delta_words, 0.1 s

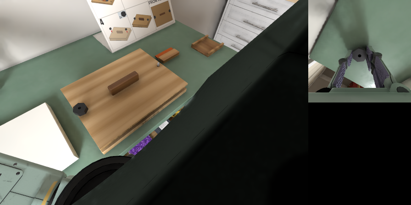R -615 395 327, 0 100 0, 99 0 -16, 37. Base. Head -41 56. Camera 419, 0 83 56, 100 0 0

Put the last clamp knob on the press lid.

R right 1 up 12 tipaway 0 close 8 B500500500
